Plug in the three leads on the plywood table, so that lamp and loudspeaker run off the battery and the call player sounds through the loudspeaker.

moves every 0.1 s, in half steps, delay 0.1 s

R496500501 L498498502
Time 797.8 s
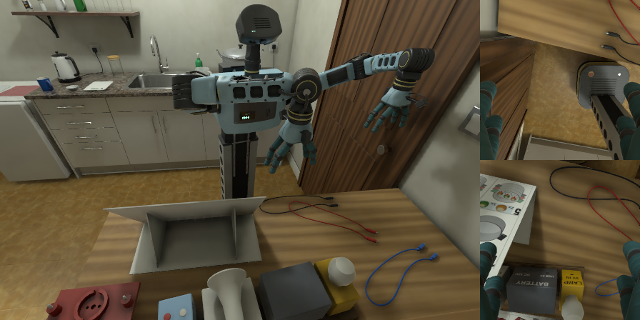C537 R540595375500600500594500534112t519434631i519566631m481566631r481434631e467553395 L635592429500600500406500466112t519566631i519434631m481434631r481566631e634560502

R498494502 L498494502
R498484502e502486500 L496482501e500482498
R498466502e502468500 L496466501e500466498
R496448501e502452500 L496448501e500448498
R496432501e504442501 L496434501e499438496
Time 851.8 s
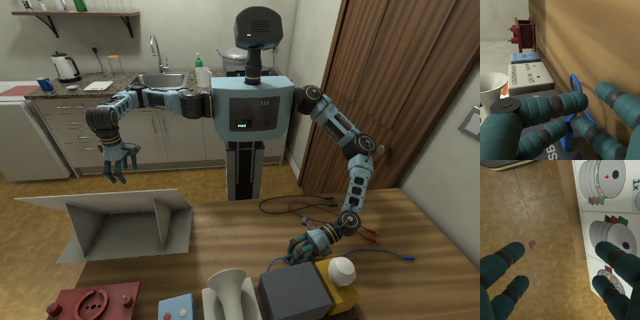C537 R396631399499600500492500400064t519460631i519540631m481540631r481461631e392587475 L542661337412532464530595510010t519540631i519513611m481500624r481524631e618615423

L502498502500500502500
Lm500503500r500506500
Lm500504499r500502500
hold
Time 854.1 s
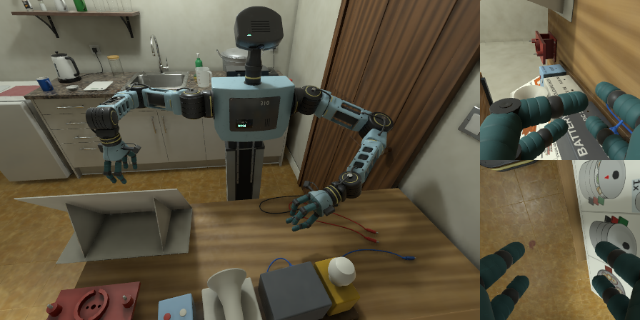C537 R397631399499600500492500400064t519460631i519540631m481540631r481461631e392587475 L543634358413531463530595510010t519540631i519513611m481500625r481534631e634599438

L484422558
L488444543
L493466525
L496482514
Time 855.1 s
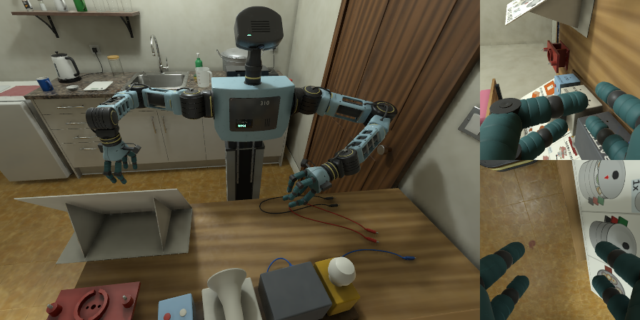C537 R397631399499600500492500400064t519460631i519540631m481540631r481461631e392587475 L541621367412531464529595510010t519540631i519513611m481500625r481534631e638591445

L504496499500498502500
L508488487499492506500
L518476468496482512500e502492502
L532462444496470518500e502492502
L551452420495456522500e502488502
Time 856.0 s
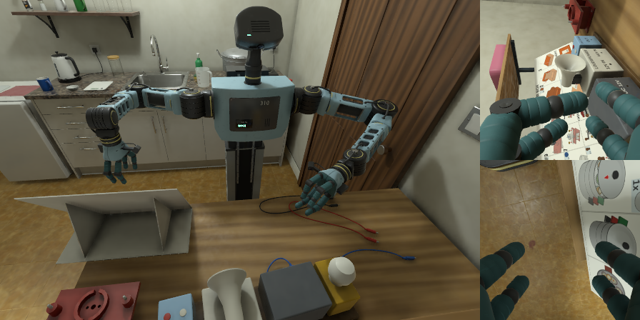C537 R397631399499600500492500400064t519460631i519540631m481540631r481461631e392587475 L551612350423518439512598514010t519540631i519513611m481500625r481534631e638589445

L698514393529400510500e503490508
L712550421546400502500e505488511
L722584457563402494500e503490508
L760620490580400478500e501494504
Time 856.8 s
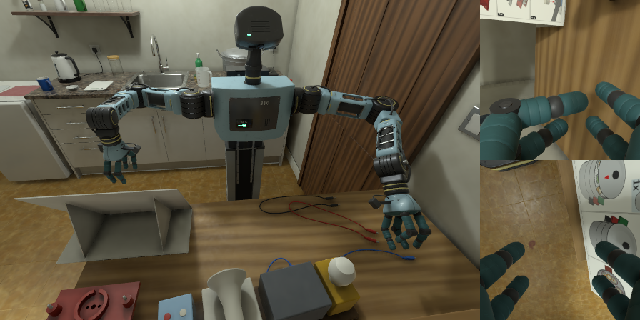C537 R397631399499600500492500400064t519460631i519540631m481540631r481461631e392587475 L624633332513562423485578560010t519540631i519513611m481500625r481534631e639587447

L686580708632442491500
L626550708622454508500
L578522692608464520500
L543504665591472528500
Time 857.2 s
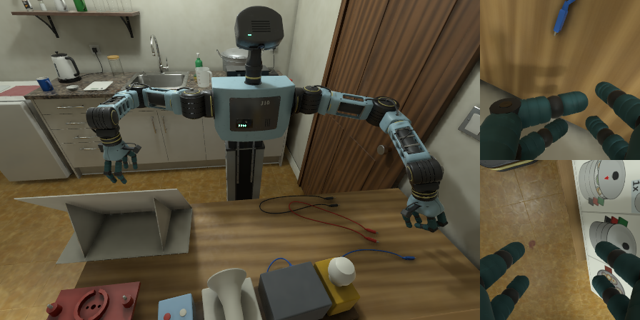C537 R397631399499600500492500400064t519460631i519540631m481540631r481461631e392587475 L659649362537592486465528589010t519540631i519513611m481500625r481534631e639587446

L519492632575480530500
L505488598555486527500
L500488564536490519500
L499492538521494511500
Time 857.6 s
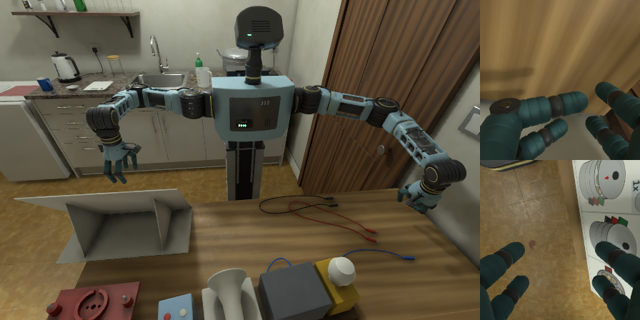C537 R397631399499600500492500400064t519460631i519540631m481540631r481461631e392587475 L664650385522593529453484587010t519540631i519513611m481500625r481534631e638587444

hold
hold
hold
L500498502
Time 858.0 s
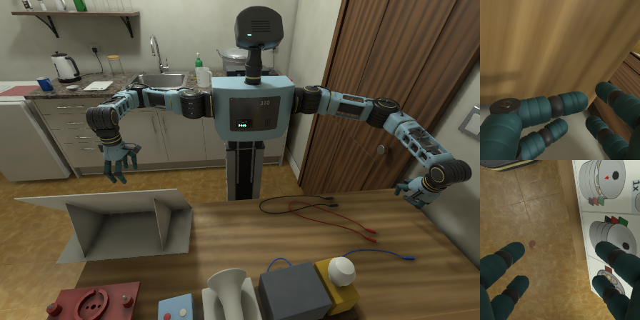C537 R397631399499600500492500400064t519460631i519540631m481540631r481461631e392587475 L664649390517591537452475584010t519540631i519513611m481500625r481534631e638587444

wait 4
L498498502
hold
hold
hold
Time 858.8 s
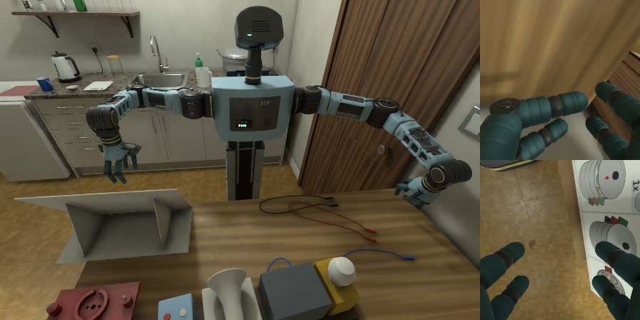C537 R397631399499600500492500400064t519460631i519540631m481540631r481461631e392587475 L663649390517591538452474584010t519540631i519513611m481500625r481534631e638587443

hold
B499504492
B496511479
B494519464
B492526451
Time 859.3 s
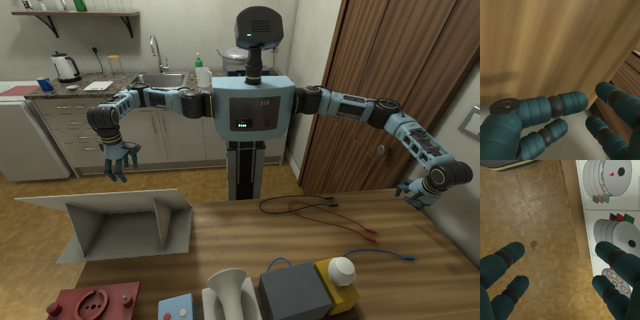C537 R396631402499600500489500401064t519460631i519540631m481540631r481461631e394587479 L662648387518591537454474585010t519540631i519513611m481500625r481534631e639587441

L505502505 B491533439
B490537431
B489539426
B489539426
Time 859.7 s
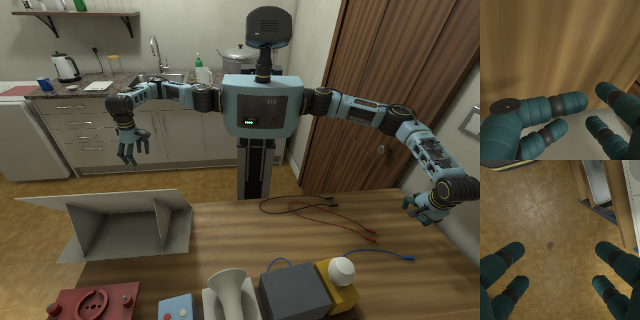C537 R398631429499600500473500404064t519460631i519540631m481540631r481461631e409587504 L658648368524591534469474592010t519540631i519513611m481500625r481534631e644587425

B490538428
B491535434
B491530443
B493524455
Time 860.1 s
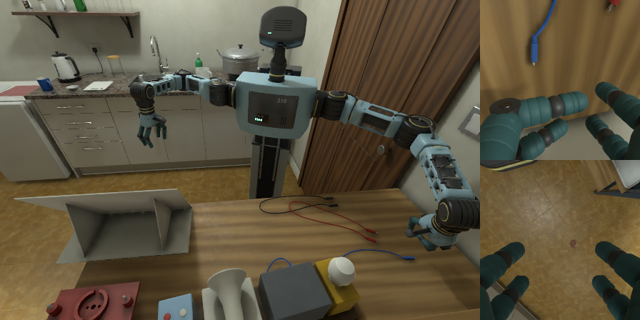C537 R407631459499600500453499412064t519460631i519540631m481540631r481461631e432587530 L648649346531591528489474596010t519540631i519513611m481500625r481534631e646587405

B495516469
B498508484
hold
hold
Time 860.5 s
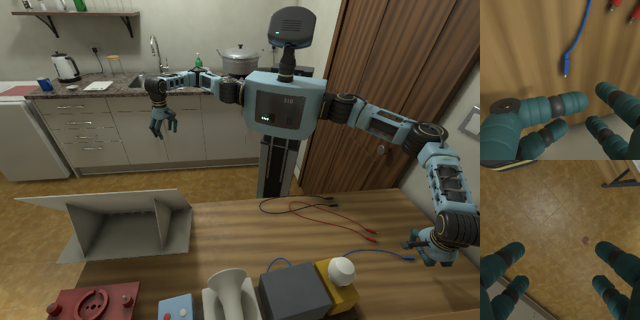C537 R413630473499600500445499417064t519460631i519540631m481540631r481461631e445587541 L642649336533591525499474597010t519540631i519513611m481500625r481534631e645587395

hold
hold
hold
hold
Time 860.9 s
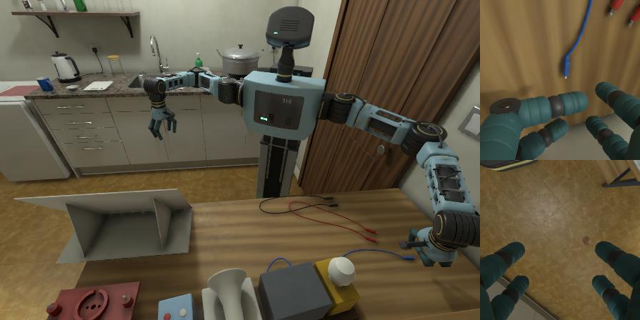C537 R412631473499600500445500417064t519460631i519540631m481540631r481461631e445587541 L642649336533591525499474597010t519540631i519513611m481500625r481534631e645587395

hold
hold
Lm500503498
hold
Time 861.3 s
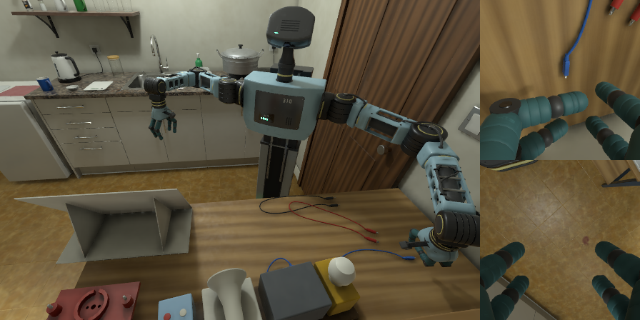C537 R413631472499600500445500417064t519460631i519540631m481540631r481461631e445587541 L642649336533591525499474597010t519540631i519513611m481500625r481534631e645587395

Lm500503498
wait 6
L499508504501498504500
L497520508505496509500
L492542513512492518500
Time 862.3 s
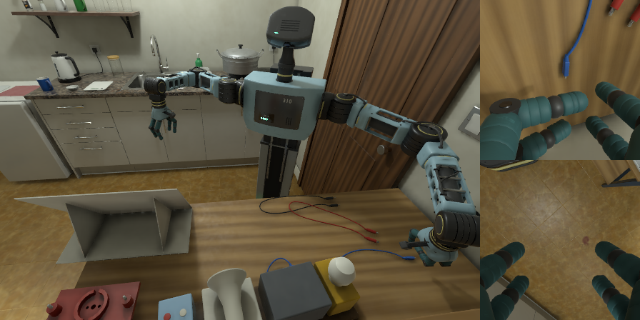C537 R413631473499600500445500417064t519460631i519540631m481540631r481461631e445587541 L642649336532591525498474596010t519540631i519513611m481503623r481534631e645587395

L488560517515490526500
L485576518518488531500
L487582519518488533500
L490580517515490526500
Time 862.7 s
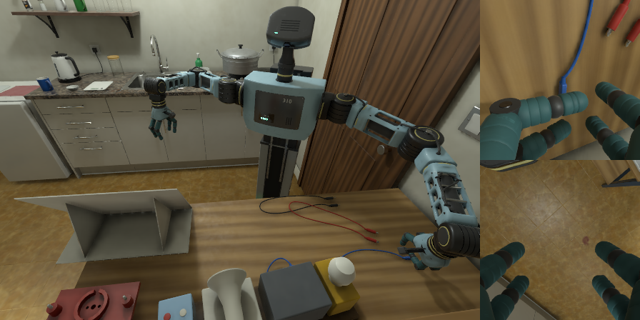C537 R413631473499600500445500417064t519460631i519540631m481540631r481461631e445587541 L640659339519592534497465594010t519540631i519513611m481503623r481534631e643590393

L492572515510492519500
L496558514
L496546512501498506500
L499530510
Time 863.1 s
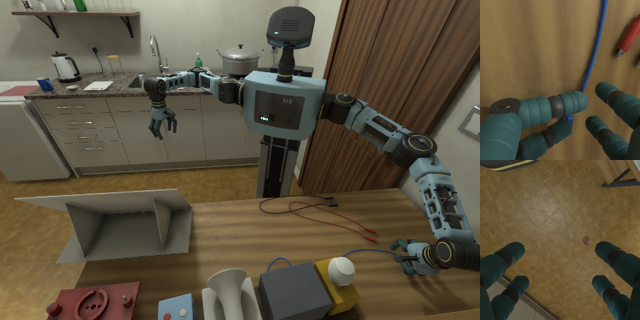C537 R413631472499600500445500417064t519460631i519540631m481540631r481461631e445587541 L638670341508591540497460591010t519540631i519513611m481503623r481534631e640595391

L501518508
hold
L501504504500500500500
hold
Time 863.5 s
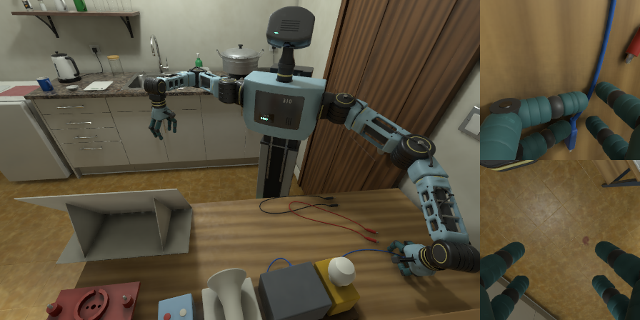C537 R413631473499600500445500417064t519460631i519540631m481540631r481461631e445587541 L638673342507591540498460592010t519540631i519513611m481503623r481534631e639597392

L500500502
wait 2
Lr500488501
Lr500485499
Lr500485499
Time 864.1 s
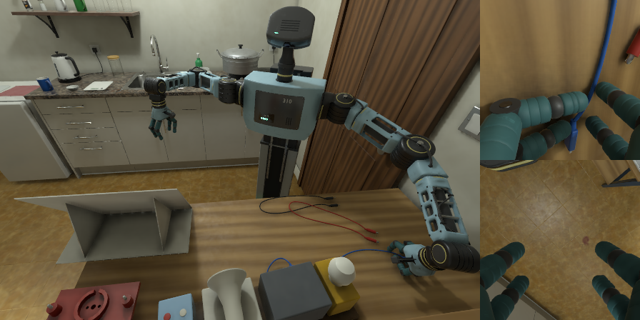C537 R413631473499600500445500417064t519460631i519540631m481540631r481461631e445587541 L638673342507591540498460591010t519540631i519513611m481503623r481532631e639597392

Lr500485498
Lr500485497
Lr500484496
Lm500502499r500483494
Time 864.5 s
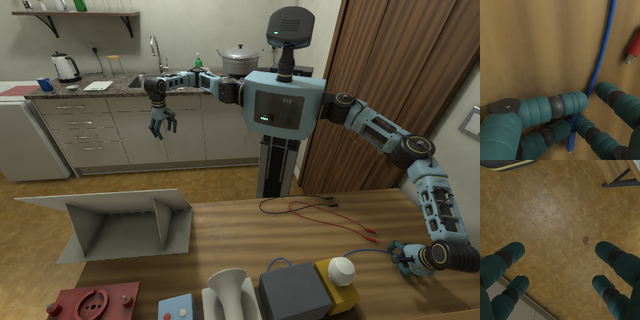C537 R413631473499600500445500417064t519460631i519540631m481540631r481461631e445587541 L638673342507591540497460591010t519540631i519513611m481502624r481520631e639597392

Lm500503498
Lm500505497
Lm500507496
hold
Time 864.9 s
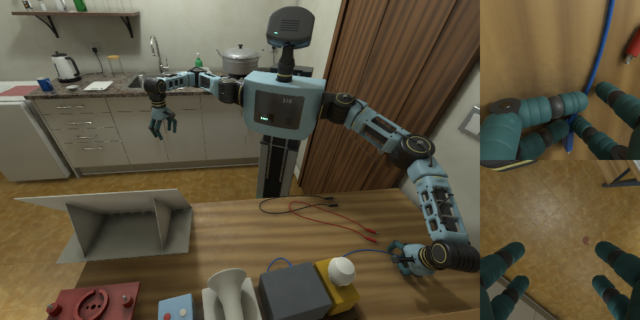C537 R413631473499600500445500417064t519460631i519540631m481540631r481461631e445587541 L638673342508591540497460591010t519540631i519513611m481501624r481518631e639597391

hold
L502496502
L502492502
L502478502
L502466502
L500462502
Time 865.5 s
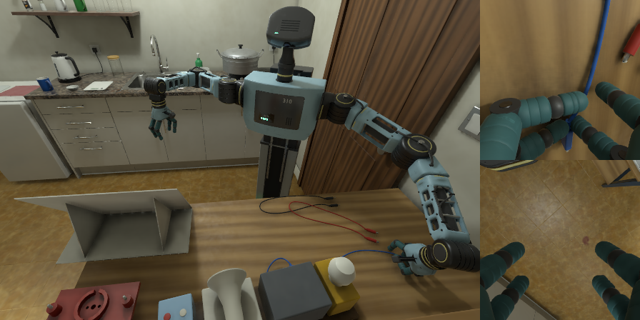C537 R413631472499600500445500417064t519460631i519540631m481540631r481461631e445587541 L638671342507591540497460591010t519540631i519513611m481501624r481517631e640596392

L500464502
hold
hold
hold
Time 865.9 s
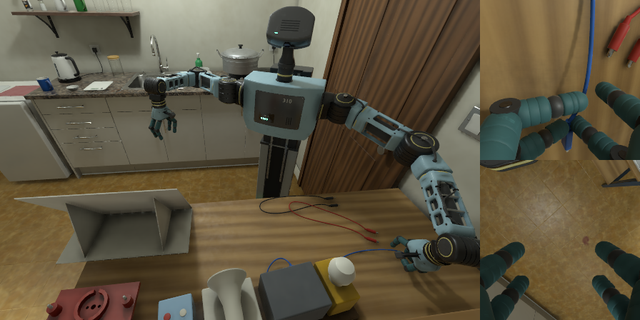C537 R413631473499600500445500417064t519460631i519540631m481540631r481461631e445587541 L638666342508591540498460592010t519540631i519513611m481501624r481517631e642594393

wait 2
L500498502
hold
Le500516502
Le499528504
hold
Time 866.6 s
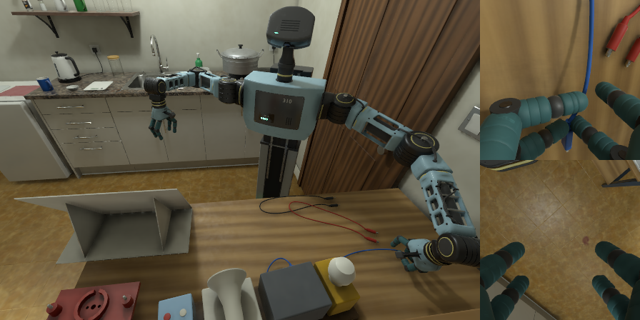C537 R413631473499600500445500417064t519460631i519540631m481540631r481461631e445587541 L638666342507591540498460591010t519540631i519513611m481501624r481517631e642594393

L502496502e501528508
L499492506500502500500
L494484513500506500500
L484476526500514500500
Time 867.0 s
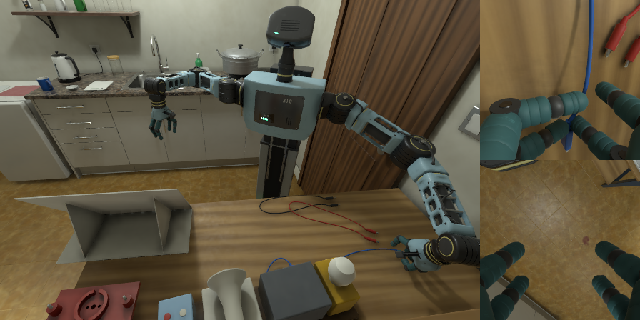C537 R413631473499600500445500417064t519460631i519540631m481540631r481461631e445587541 L638665342508591540498460591010t519540631i519513611m481501624r481517631e642599394

L472472543500524500500
L458468561500536500500
L448466576500544500500
L442466587502550500500
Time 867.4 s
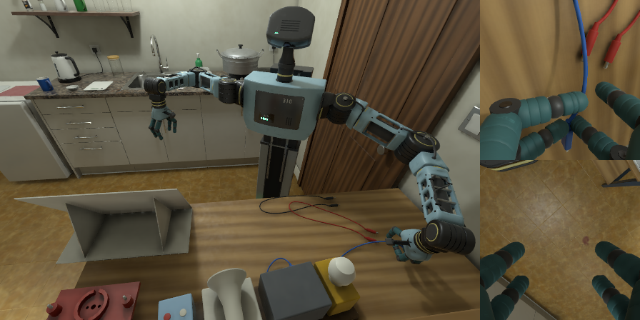C537 R413631473499600500445500417064t519460631i519540631m481540631r481461631e445587541 L633661348513591538510460591010t519540631i519513611m481501624r481517631e647597398

L437468595502552500500
L435470596504554501500
L433470596504554503500
L432472590502554502500
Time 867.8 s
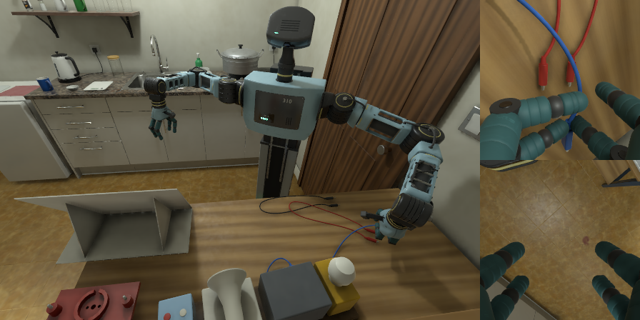C537 R413631473499600500445500417064t519460631i519540631m481540631r481461631e445587541 L624656362524591533535460585010t519540631i519513611m481501624r481517631e654593405

L431474580499554504500
L427478561497552506500
L424484540494550511500
L423490518490546517500
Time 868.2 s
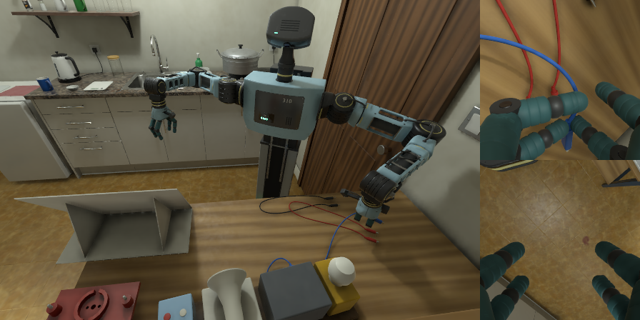C537 R413631473499600500445500417064t519460631i519540631m481540631r481461631e445587541 L613653373531592524558462572010t519540631i519513611m481501624r481517631e656591407

L425494502485544524500
L428496495480540530500
L435498491479536536500
L441498490477532539500
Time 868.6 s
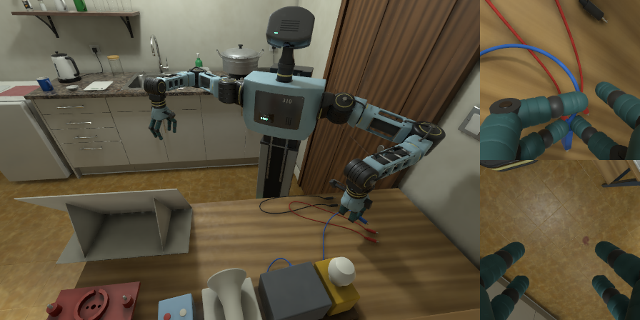C537 R412631472499600500445500417064t519460631i519540631m481540631r481461631e445587541 L601652373523597509577476559010t519540631i519513611m481501624r481517631e654592406

L447498489478530542500
L451498489478528544500
L451498489478526545500
L451498489480522548500
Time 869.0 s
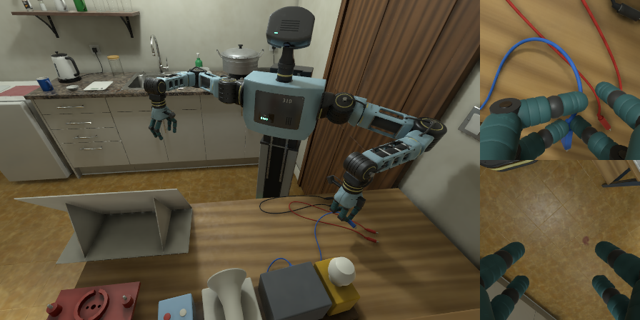C537 R413631473499600500445500417064t519460631i519540631m481540631r481461631e445587541 L592652371503600496588499547010t519540631i519513611m481501624r481517631e657590409

L451498488480520548500
L449500487481518550500
L449500487481516552500
L449500487481514552500
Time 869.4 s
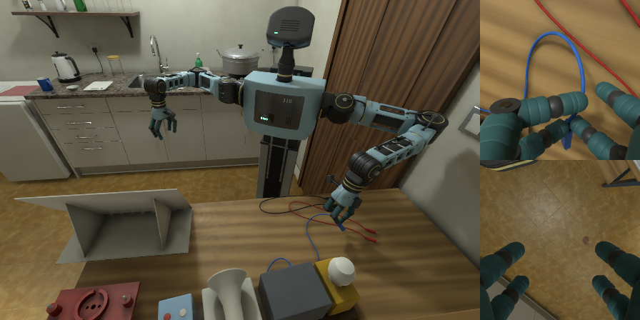C537 R413631473499600500445500417064t519460631i519540631m481540631r481461631e445587541 L584652369478597487590526536010t519540631i519513611m481501624r481517631e660587414

L449502485481510554500
L450502483483508554500
L452506480483506554500
L455508474485504554500
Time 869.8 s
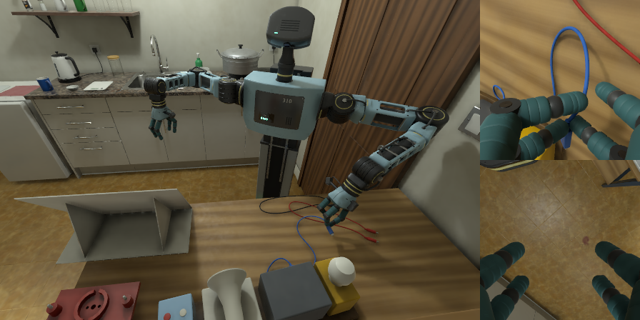C537 R413631473499600500445500417064t519460631i519540631m481540631r481461631e445587541 L575652366451585481581552527010t519540631i519513611m481501624r481517631e662584418

L458512470485502554500
L460514465484502556500
L463516463483500554500
L469520460483498550500
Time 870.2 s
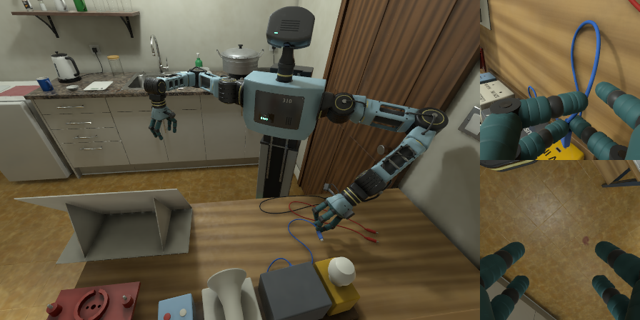C537 R413631473499600500445500417064t519460631i519540631m481540631r481461631e445587541 L567653362428566477563575520010t519540631i519513611m481501624r481517631e662586418

L473522458484498544500
L477520459487498535500e483552480
L487520460490496527500e488566496
L495518465493496521500e491570509
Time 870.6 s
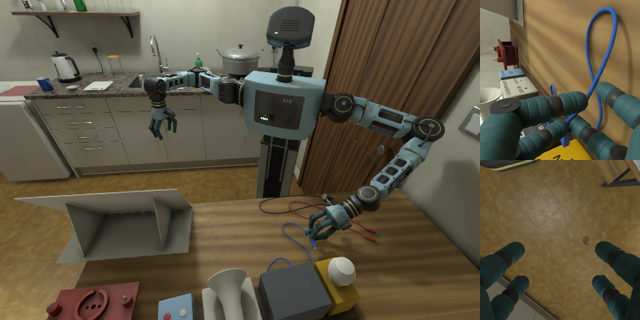C537 R413631473499600500445500417064t519460631i519540631m481540631r481461631e445587541 L561656356415546474544589514010t519540631i519513611m481501624r481516630e660592414

L500518468496496516500e490566511
L507518465496496512500e489560511
L507518465497496508500
L506516471
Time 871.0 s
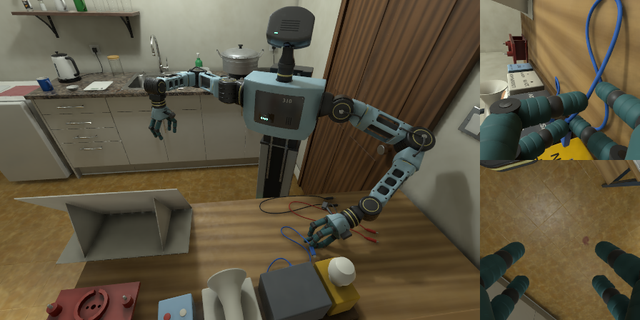C537 R413631473499600500445500417064t519460631i519540631m481540631r481461631e445587541 L561658351412538472536592512010t519540631i519513611m481501624r481516630e658602414

L505514480
L504508488
hold
hold
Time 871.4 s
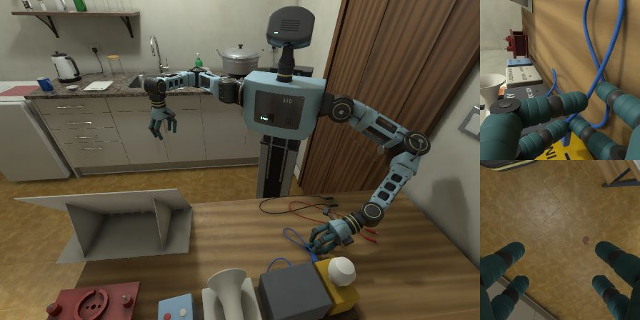C537 R413631473499600500445500417064t519460631i519540631m481540631r481461631e445587541 L562660347412537471535593512010t519540631i519513611m481501624r481516630e656606415

hold
L500500502498496500500
L500500502498492500500e503510510
L500502502498486502500e504516519
L498502500498480502500
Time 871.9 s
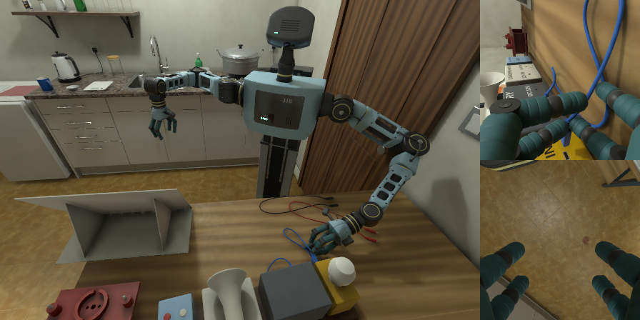C537 R413631473499600500445500417064t519460631i519540631m481540631r481461631e445587541 L562661347413537468535593512010t519540631i519513611m481501624r481516630e656607415

L498502498496478501500
L498502498496478501500
L499500496496482501500
L501500496e500516514
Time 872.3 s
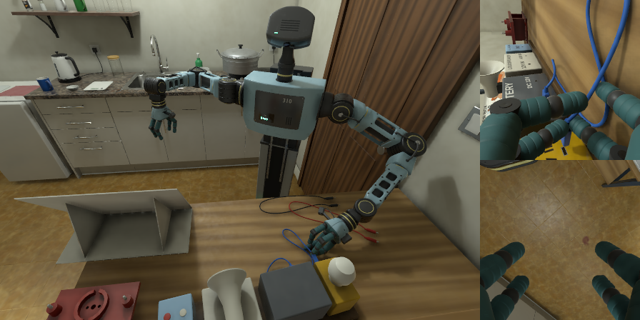C537 R413631473499600500445500417064t519460631i519540631m481540631r481461631e445587541 L561661347416535458533593514010t519540631i519513611m481501624r481516630e657609418

hold
L502500498500496500500
hold
hold
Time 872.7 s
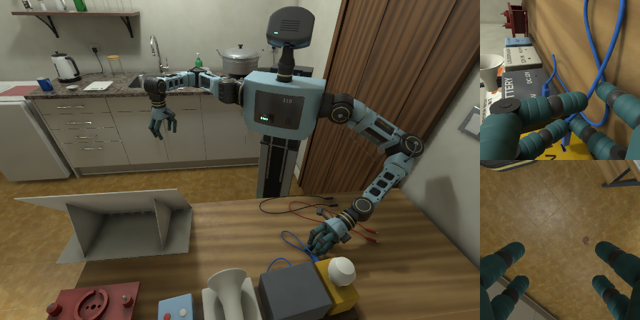C537 R413631473499600500445500417064t519460631i519540631m481540631r481461631e445587541 L561661346418535455532594515010t519540631i519513611m481501624r481516630e657611419

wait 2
L502498498
L503498496
L503498492
L504498488e496510501
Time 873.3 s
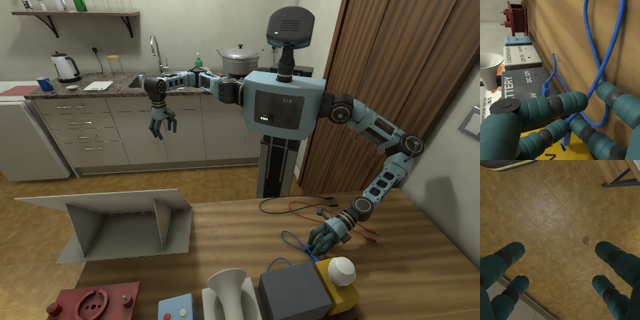C537 R413631473499600500445500417064t519460631i519540631m481540631r481461631e445587541 L561661345418535455532594515010t519540631i519513611m481501624r481516630e657611419

L504498486e496512501
L506500487e496510501
L506500489e496508499
L505500491e496508501
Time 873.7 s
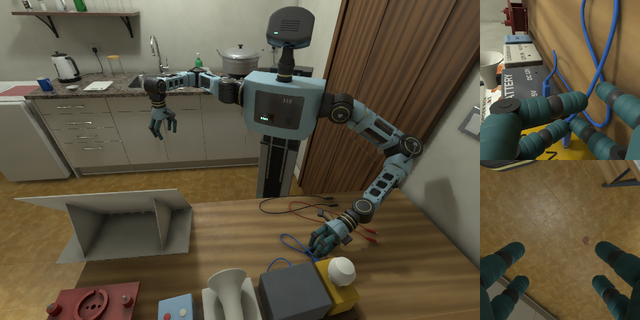C537 R413631473499600500445500417064t519460631i519540631m481540631r481461631e445587541 L562661344418535455532594515010t519540631i519513611m481501624r481516630e656612419

Le496506499
hold
hold
L503500490
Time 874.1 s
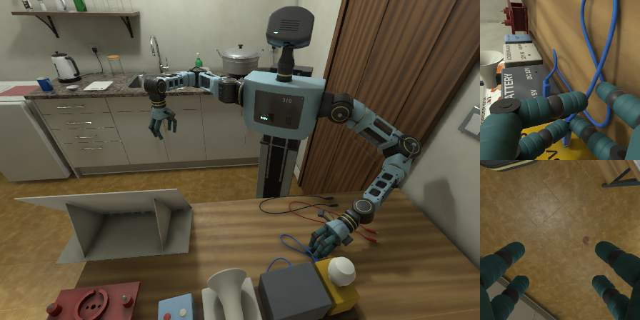C537 R412631473499600500445499417064t519460631i519540631m481540631r481461631e445587541 L562661344418535455532594515010t519540631i519513611m481501624r481516630e656613419

L506500489
L506502487
L506502485
L506502485
